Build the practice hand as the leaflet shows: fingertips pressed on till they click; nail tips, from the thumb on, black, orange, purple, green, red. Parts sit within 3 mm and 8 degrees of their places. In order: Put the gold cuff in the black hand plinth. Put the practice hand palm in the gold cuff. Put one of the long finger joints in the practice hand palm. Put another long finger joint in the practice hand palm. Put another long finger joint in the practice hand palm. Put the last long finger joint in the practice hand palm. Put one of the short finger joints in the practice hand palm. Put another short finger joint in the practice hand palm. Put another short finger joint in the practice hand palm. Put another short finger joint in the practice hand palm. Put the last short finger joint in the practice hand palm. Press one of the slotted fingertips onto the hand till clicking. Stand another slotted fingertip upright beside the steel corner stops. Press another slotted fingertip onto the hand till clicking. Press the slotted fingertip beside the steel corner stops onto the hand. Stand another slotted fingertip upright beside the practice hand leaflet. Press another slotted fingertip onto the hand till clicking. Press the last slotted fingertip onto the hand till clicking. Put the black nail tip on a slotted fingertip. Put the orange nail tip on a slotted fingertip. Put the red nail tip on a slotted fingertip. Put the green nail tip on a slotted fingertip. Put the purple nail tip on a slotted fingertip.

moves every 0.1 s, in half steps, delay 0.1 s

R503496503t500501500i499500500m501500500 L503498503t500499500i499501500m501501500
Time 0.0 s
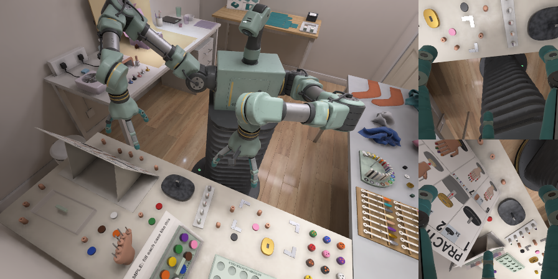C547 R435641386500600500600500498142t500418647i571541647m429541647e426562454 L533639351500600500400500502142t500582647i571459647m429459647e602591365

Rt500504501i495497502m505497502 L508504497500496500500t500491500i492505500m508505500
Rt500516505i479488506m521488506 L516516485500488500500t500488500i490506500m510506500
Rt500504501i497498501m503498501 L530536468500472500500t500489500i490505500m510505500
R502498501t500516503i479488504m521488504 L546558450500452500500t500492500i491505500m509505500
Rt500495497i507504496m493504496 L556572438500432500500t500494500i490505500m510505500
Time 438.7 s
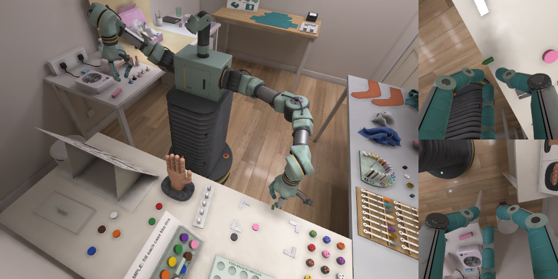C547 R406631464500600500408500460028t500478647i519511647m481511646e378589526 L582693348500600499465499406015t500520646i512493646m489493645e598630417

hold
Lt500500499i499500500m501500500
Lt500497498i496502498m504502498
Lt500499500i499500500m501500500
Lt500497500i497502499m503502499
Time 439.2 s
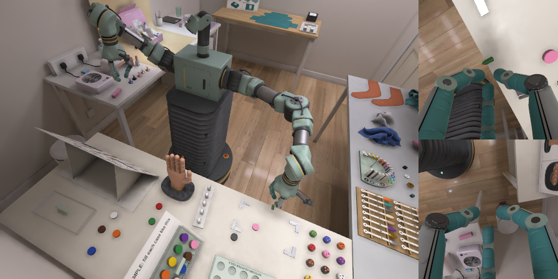C547 R406631464500600500408500460028t500478647i519511647m481511646e378589526 L582693348500600499465499406013t500517646i512493646m489493646e598630417

Lt500498500i498501499
Lt500499501i502499501m497499501
hold
hold
hold
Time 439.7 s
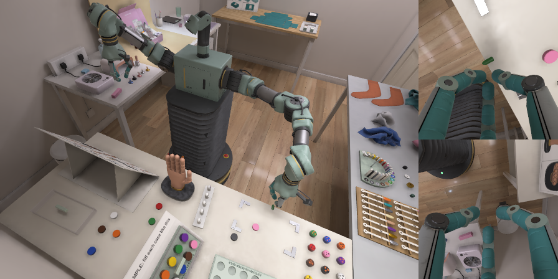C547 R406631464500600500408500460028t500478647i519511647m481511646e378589526 L582693348500600499465499406011t500515647i511494646m489494646e598630417

L490486512500502500500
L478474526500506500500
L461456545500510500500
L445440564500514500500
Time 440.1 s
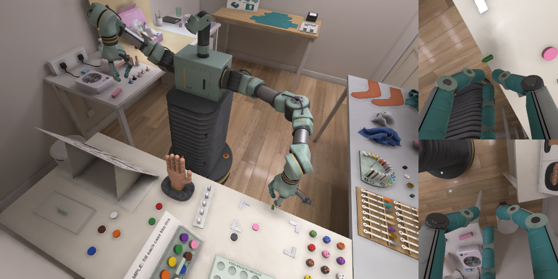C547 R406631464500600500408500460028t500478647i519511647m481511646e378589526 L580692349500600499464499407013t500515647i512493647m487493646e599629418

L433428574500520500500
L425420581500524500500e519474521
L423418584500526500500
L421418585501530498500
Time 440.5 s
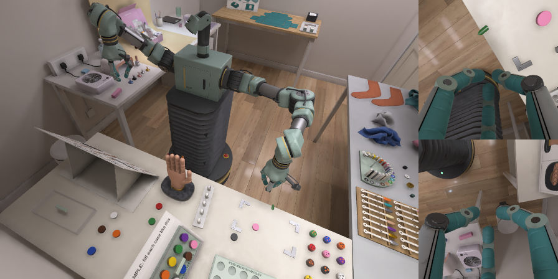C547 R406631464500600500408500460028t500478647i519511647m481511646e378589526 L570682360500600499455499411013t500515647i512493647m487493647e603624423

L423418587503532500500
L423418587503534500500
L423416587502534501500
L423416587502534501500
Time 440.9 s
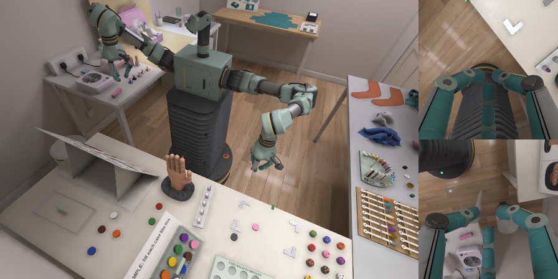C547 R406631464500600500408500460028t500478647i519511647m481511646e378589526 L557669373500600500440500420013t500515647i512493647m487493647e604619425

L423418587502534501500
L421418585500534500500
L421418585501534498500
L421418585501532498500
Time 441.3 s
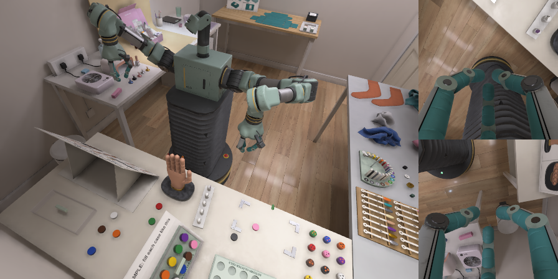C547 R406631464500600500408500460028t500478647i519511647m481511646e378589526 L545655387500600500425500433013t500515647i512493647m487493647e601612426

L423418587503530500500
L424420585502528501500
L427422582502524501500e445438508
L432426576500522500500
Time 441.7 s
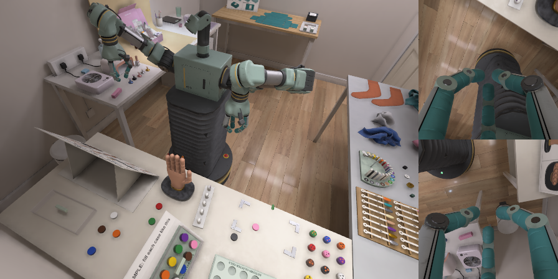C547 R406631464500600500408500460028t500478647i519511647m481511646e378589526 L532642400500600500415500447013t500515647i512493647m487493647e594602426

L445440564500516500500
L460456547500510500500
L476474527
L490486515502502501500
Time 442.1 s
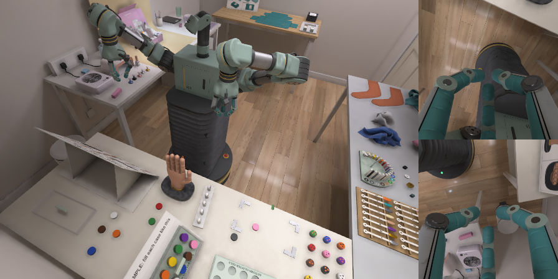C547 R406631464501600500408500460028t500478647i519511647m481511646e378589526 L522632411501600500410500457013t500515647i512493647m487493647e586593428

L498494506
hold
hold
hold
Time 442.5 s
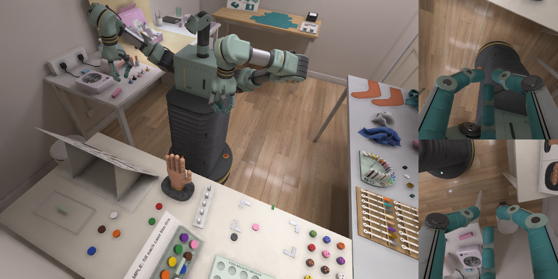C547 R406631464500600500408500460028t500478647i519511647m481511646e378589526 L520631412500600501410500457013t500515647i512493647m487493647e585592428

hold
L503500500
hold
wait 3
B499502503
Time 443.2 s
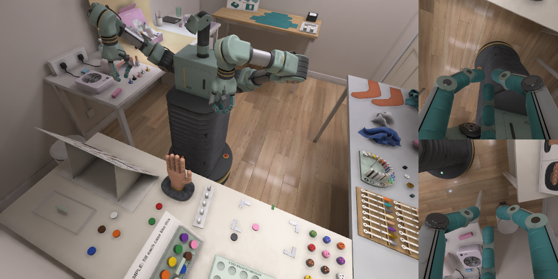C547 R406631464500600500408500460028t500478647i519511647m481511646e378589526 L520631412500600501410500457013t500515647i512493647m487493647e585593428

B498509511
B495519523
B492529535
B488538546
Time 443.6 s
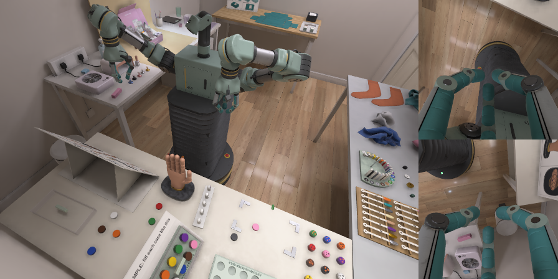C547 R410631461501600500409501458028t500478647i519511647m481511646e382589522 L526631412501600500411501454013t500515647i512493647m487493647e593593431

B486546556
B483552564
B481557570
B480560575
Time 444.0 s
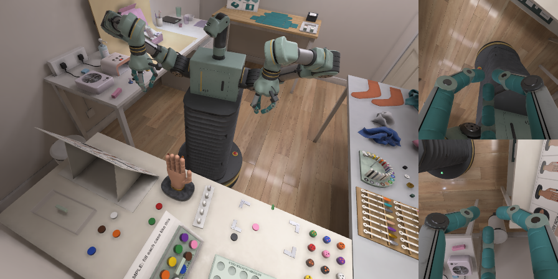C547 R443631444501600500418500443028t500478647i519511647m481511646e404589500 L566631416500600501420500440013t500515647i512493647m487493647e627593445

B480561577
B479562577
B479561575
B481557571
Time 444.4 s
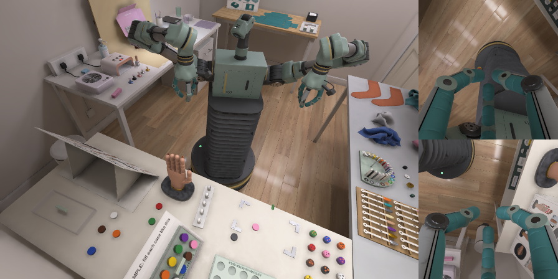C547 R490631431500600500433501426028t500478647i519511647m481511646e439589477 L616631431500600501435500424013t500515647i512493647m487493647e669593473

B483552566
B485546558
B488539548
B491531538
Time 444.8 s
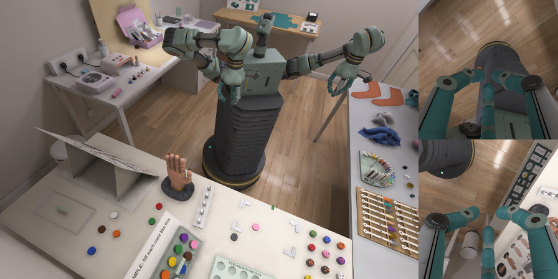C547 R534631429500600500449500414028t500478647i519511647m481511646e474589463 L657631454499600500452500412013t500515647i512493647m487493647e699593506

B494522527
B497511514
hold
hold
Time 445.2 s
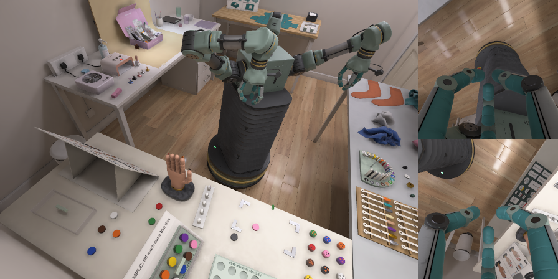C547 R552631431500600500456500410028t500478647i519511647m481511646e489590460 L673631467499600500460500409013t500515647i512493647m487493647e710592521

hold
hold
hold
hold
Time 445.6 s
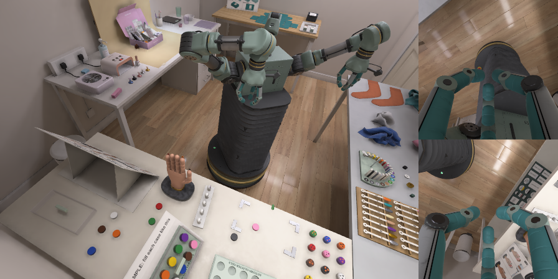C547 R550631430501600500456501410028t500478647i519511647m481511646e489589460 L671631466500600501459501409013t500515647i512493647m487493647e710593521

hold
hold
R499498502500504500500t500505500i496498500m503498500
R502496504500508500500t500506500m504498500
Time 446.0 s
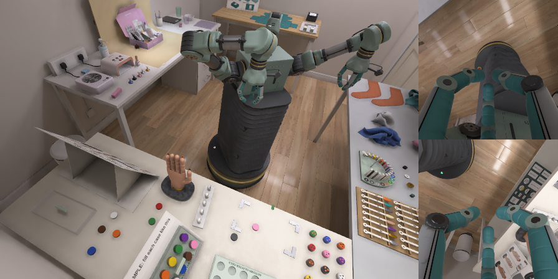C547 R551631431500600500456500410028t500478647i519511647m481511646e489589460 L672631466500600500459500409013t500515647i512493647m487493647e710593521

R505496504500512500500t500506500i495497500m504498500
R505496504500512500500m504498500
Rt500504498i495497498m504497498
Rt500501500i499499500m502499500
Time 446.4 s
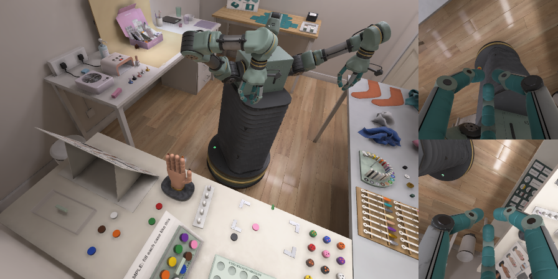C547 R552631431500600500452500412017t500484647i514508647m485509646e490589459 L672631466500600501459500409013t500515647i512493647m487493647e710593521

R499498502500502500500
Rm500500501
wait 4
R500500506
R505502510506502500500
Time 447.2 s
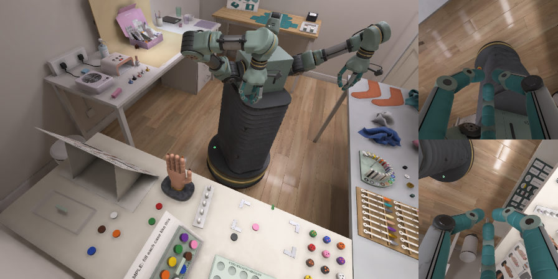C547 R552631431500600500450501414014t500485647i513507647m487508647e490589459 L672631466500600501459500409013t500515647i512493647m487493647e710593521

R510506516510504498500
R514510523517504496500
R519512530522506496500
R524514537528506495500
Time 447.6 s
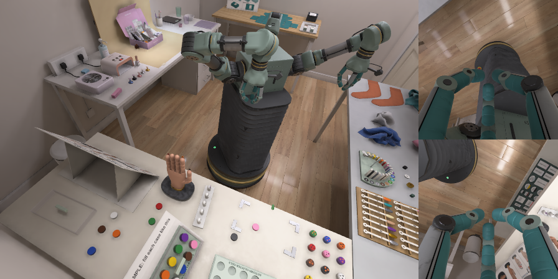C547 R553632433501600505448505414014t500485647i513507647m487508646e490590458 L672631466500600500459500409013t500515647i512493647m487493647e710593521

R527514545534508495500e517512475
R532516552541510496500e518514473
R534512558546512495500
R536508563552512495500
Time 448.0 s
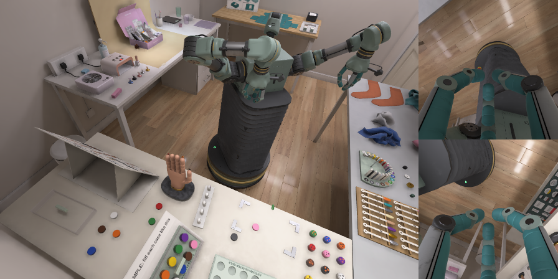C547 R557634440504597522445521419014t500485647i513507647m487508646e492592455 L672631466500600501459500409013t500515647i512493647m487493647e710593521

R538502567558514497500
R539494568564514500500
R539486571570516502500
R541476569573516505500
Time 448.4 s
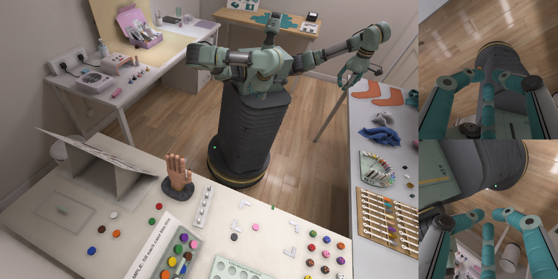C547 R564635451508586551440545434014t500485647i513507647m487508646e495596449 L672631466500600501459500409013t500515647i512493647m487493647e710593521

R539464565579514507500
R537452558583512511500e528554453
R535440548589512513500e527562450
R532430533592508516500e529566451
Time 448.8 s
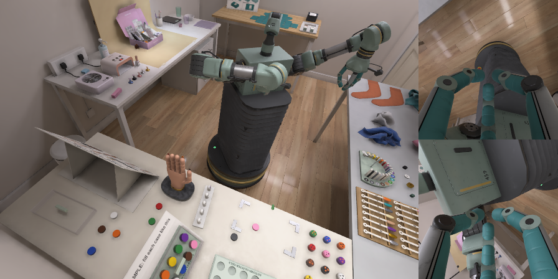C547 R570630463511557581433565463014t500485647i513507647m487508646e499603442 L672631466500600500459500409013t500515647i512493647m487493647e710593521

R530420518596506520500e528570453
R525414498600502522500e528576455
R521410476604498524500e528580458
R518412452605492525500e530586460
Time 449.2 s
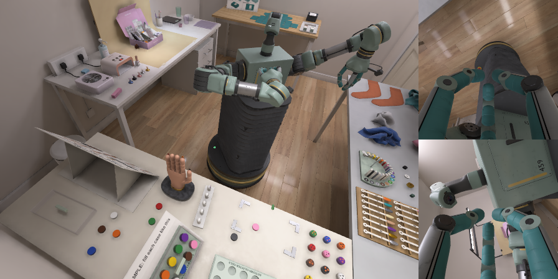C547 R576616467511509599425566502014t500485647i513507647m487508646e504614434 L672631466500600500459500409013t500515647i512493647m487493647e710593521

R515418428607486523500e529586464
R511428401608480522500e529592467
R507442379609476520500e528596471
R504460358610472516500e522600477
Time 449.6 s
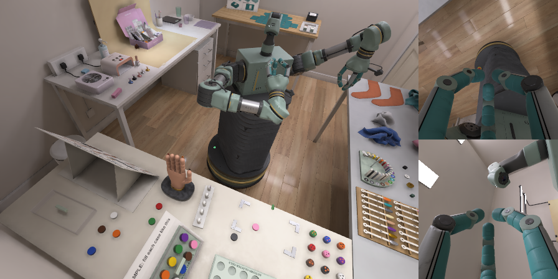C547 R579601457508454588416544531014t500485647i513507647m487508647e508627429 L672631466500600500459500409013t500515647i512493647m487493647e710593521

R501484340610468513500e524604481
R499508327610464508500e526600485
R495532319608460501500e523598491
R494554318606460491500e525592495
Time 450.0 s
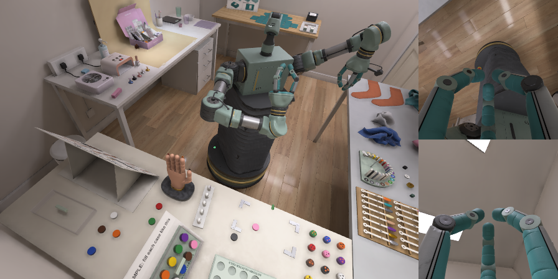C547 R579595430502411546407515534014t500485647i513507647m487508647e511643425 L672631466500600500459500409013t500515647i512493647m487493647e710593521

R494576320602460483500e535584496
R496594327600462473500e541580498
R499610338597464467500e545572499
R505626354594468462500
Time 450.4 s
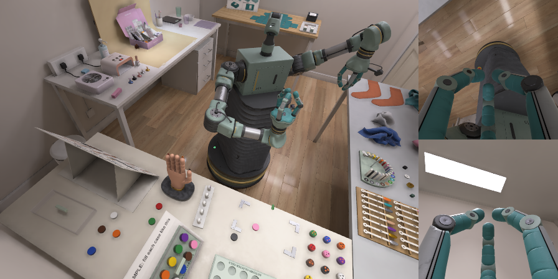C547 R578606399491401489402507517014t500485647i513507647m487508647e516657425 L672631466500600500459500409013t500515647i512493647m487493647e710593521

R512640370591472459500
R514654388589476458500
R519666408585482457500
R522674429582486457500
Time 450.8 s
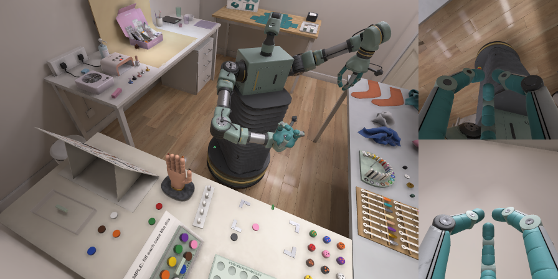C547 R580629374478423440403522508014t500485647i513507647m487508647e524667425 L672631466500600500459500409013t500515647i512493647m487493647e710593521

R525676450578488459500
R526674470574492461500e543544511
R529668488570494465500e541538511
R529660504566496467500e538536511
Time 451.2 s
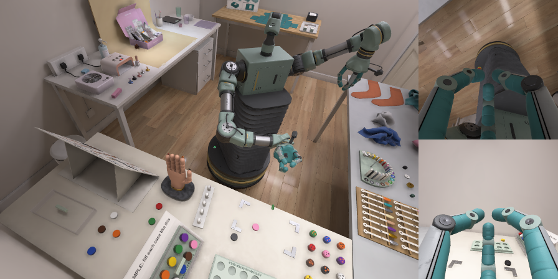C547 R583659363471463412409539514014t500485647i513507647m487508647e531676427 L672631466500600500459500409013t500515647i512493647m487493647e710593521

R527650515560498470500e534534513
R526638525555500473500e532534515
R526624531549502477500e531530513
R524610534545504478500e528528514
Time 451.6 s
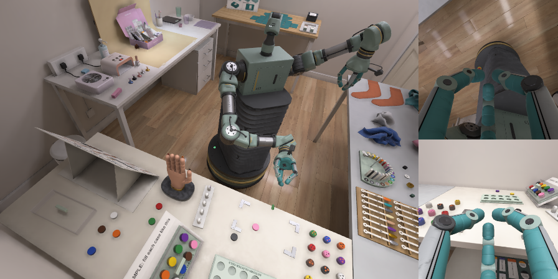C547 R588686364469501405416547528014t500485647i513507647m487508647e537682429 L672631466500600500459500409013t500515647i512493647m487493647e710592521

R520594535540504481500e525524511
R517578536534502485500e519522511
R514562533526502488500e515520510
R511548528521502491500e512514508
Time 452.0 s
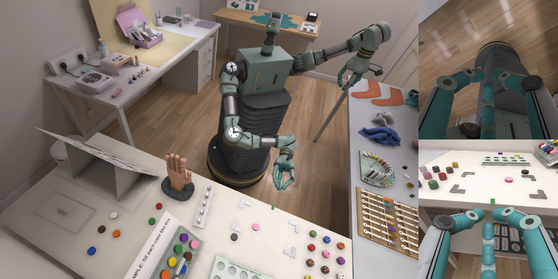C547 R592703369469527409422547541014t500485647i513507647m487508647e541686431 L672631466500600500459500409013t500515647i512493647m487493647e710593521

R509532521515502495500
R504516511510502495500
R502506507
hold
